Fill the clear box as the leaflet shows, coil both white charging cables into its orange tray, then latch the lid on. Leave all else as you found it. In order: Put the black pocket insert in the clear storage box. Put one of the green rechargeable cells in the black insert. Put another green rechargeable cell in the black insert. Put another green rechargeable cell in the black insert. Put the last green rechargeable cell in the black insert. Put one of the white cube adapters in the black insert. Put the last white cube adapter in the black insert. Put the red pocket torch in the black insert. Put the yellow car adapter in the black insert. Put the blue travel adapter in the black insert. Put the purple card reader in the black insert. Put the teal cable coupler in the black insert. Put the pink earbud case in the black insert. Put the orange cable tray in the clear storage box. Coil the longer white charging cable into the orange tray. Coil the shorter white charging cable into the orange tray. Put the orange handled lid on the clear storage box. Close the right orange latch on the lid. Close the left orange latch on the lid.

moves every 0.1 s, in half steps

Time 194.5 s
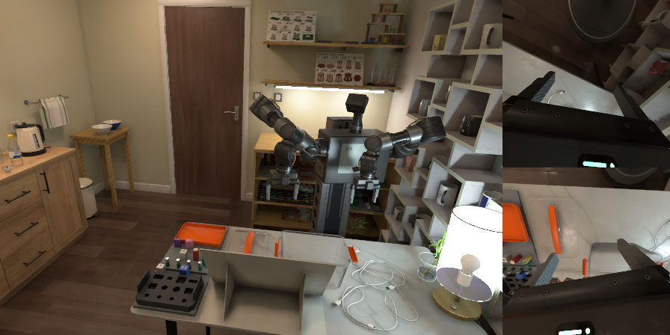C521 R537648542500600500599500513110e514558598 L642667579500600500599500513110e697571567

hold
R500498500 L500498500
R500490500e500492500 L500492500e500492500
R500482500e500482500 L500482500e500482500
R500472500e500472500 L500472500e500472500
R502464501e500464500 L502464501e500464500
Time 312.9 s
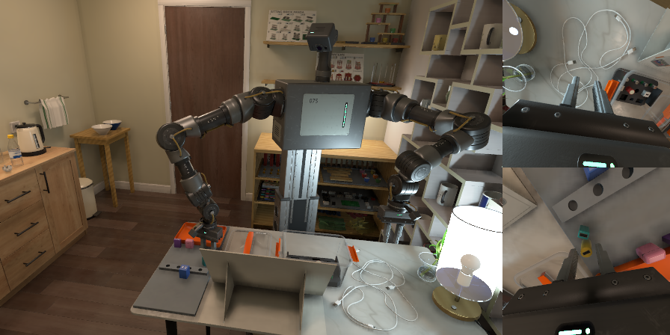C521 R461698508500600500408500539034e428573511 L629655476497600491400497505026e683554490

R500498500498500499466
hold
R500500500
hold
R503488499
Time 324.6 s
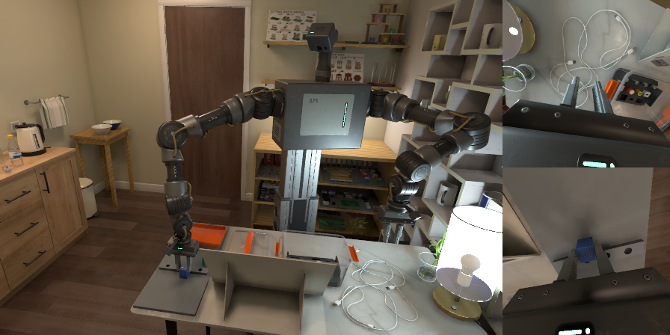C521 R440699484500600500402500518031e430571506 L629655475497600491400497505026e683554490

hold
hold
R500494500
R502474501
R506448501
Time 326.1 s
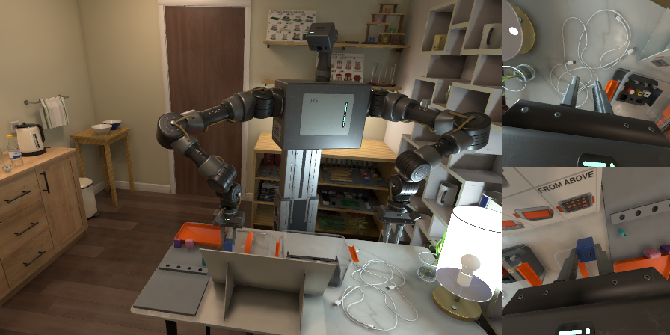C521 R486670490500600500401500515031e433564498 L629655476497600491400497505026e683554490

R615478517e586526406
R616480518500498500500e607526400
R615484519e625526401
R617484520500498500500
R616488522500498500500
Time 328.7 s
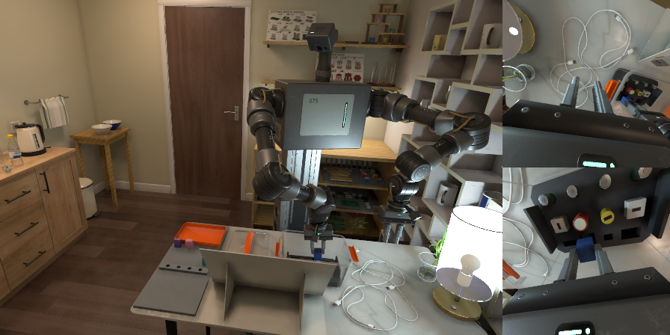C521 R575692507512599510401511511031e519596470 L629655475497600491400497505026e683554490

R500510500
R500512500
R499514502
R499512502
R500508500
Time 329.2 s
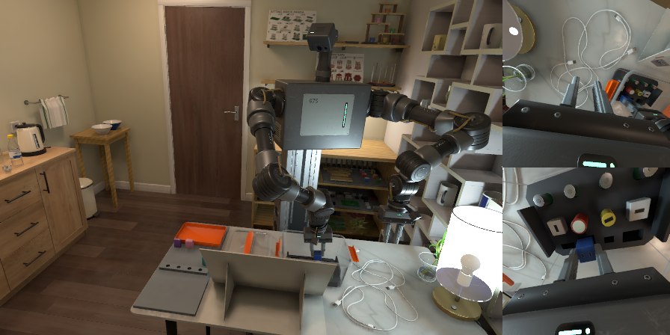C521 R575695507512599510401511511031e519598471 L629655475497600491400497505026e683554490

R498504499
R495500497
R494500494
R498500496498500503500
R500502500495500509500
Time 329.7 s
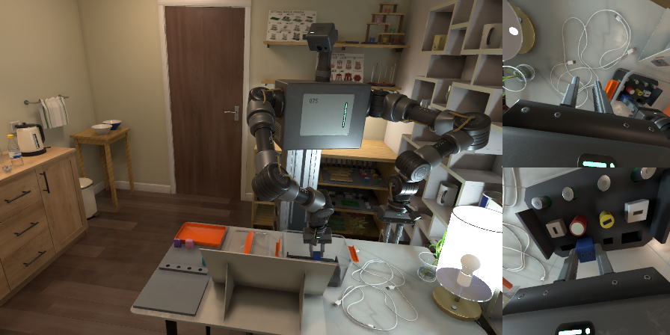C521 R574695507511599509401510511031e518598471 L629655475497600491400497505026e683554490

R503504502493500512500
R505504503492500514500
R505506503491500511500
R503506502493500508500
R503508502495500504500
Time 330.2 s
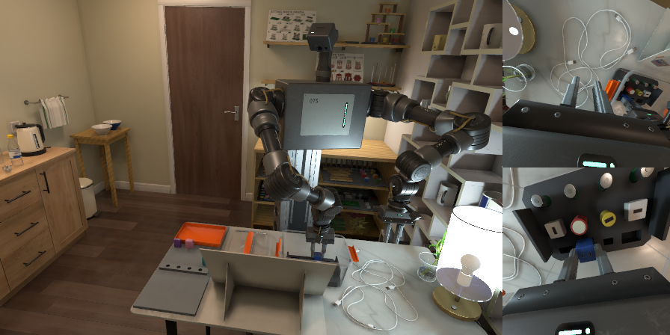C521 R575696507502600503401501510031e528599474 L629655476497600491400497505026e683554490

R502510501498500503500
R502512501499500502500
R502512501
R502510501
R500510500
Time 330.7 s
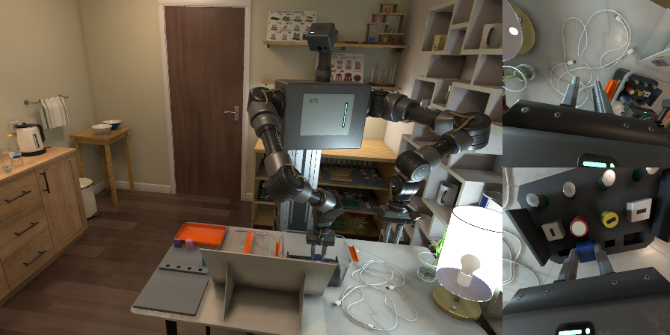C521 R575699507500600502401500510031e530600475 L629655475497600491400497505026e683554490

R500508500
hold
hold
R500502500500500500510
R500502500500500500506
hold
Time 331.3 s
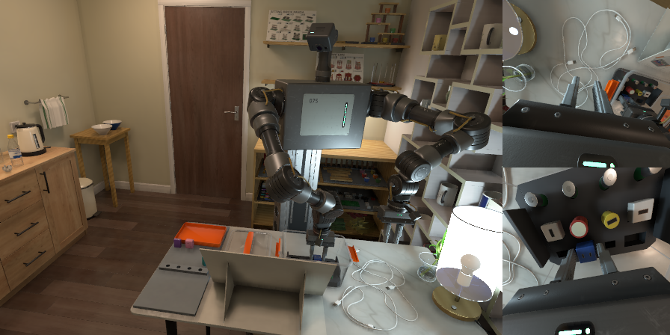C521 R575700507500600502401500510039e530601476 L629655476497600491400497505026e683554490

hold
R500492500
R500466500
R494438499497500501500
R483412497
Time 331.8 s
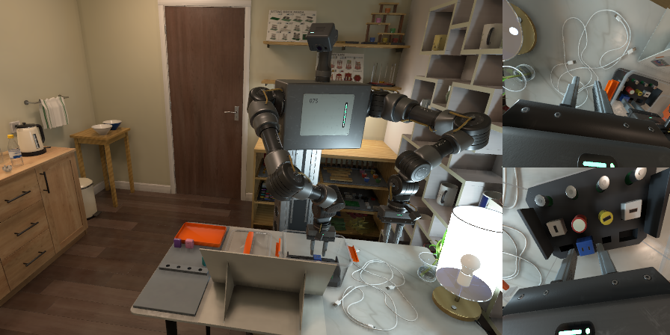C521 R574692507500600501401500510037e530598474 L629655475497600491400497505026e683554490

R465402492497500501508
R442408485e468430454
R417426480e454420451
R395450478499502502500e427434459
R387472477
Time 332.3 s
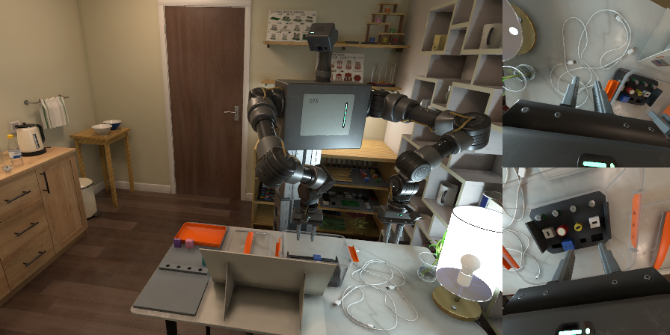C521 R556673503500600499401500511045e520581463 L629655475496600491400497505026e683554490

R380488476e364488492
R382498477502502501500
R380502480
R382502486
R383504491500502500500
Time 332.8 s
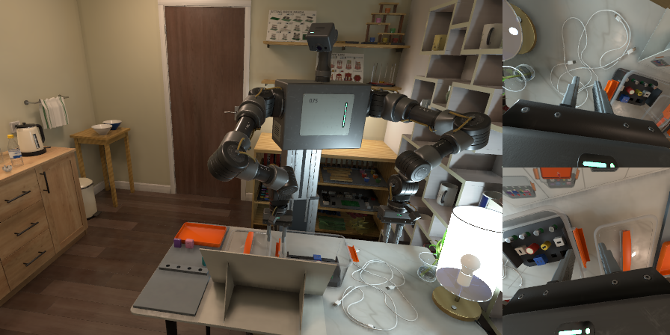C521 R526672498500600500401500512045e484578465 L629655475497600491400497505026e683554490

R382506497
R381508506
R380508513e358472585
R382510518500502500500e366468594
R385512524e381470605
